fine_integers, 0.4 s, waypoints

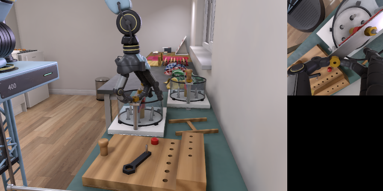R 553 97 143, 4 3 -100, 67 74 5, 24, tips 0 -26 157, 30 95 176, 0 21 159, -30 97 176. Camera 731 -689 406, -18 94 -29, 98 18 -1
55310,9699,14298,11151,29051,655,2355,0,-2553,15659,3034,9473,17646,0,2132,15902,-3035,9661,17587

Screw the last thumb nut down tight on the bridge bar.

55503,9493,14055,20185,23536,458,820,0,-1470,15264,3034,9463,17654,0,321,15101,-3034,9561,17587
